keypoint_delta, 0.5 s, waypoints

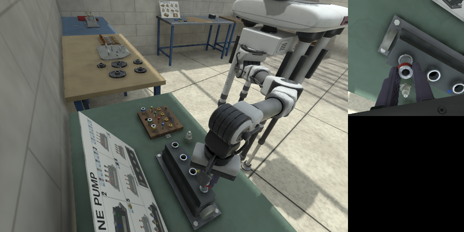R 129 435 244, 0 100 1, -94 0 34, 21. Base. Camera 596, 5 64 77, 100 -8 0

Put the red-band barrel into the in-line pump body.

R500528500514500495486500505
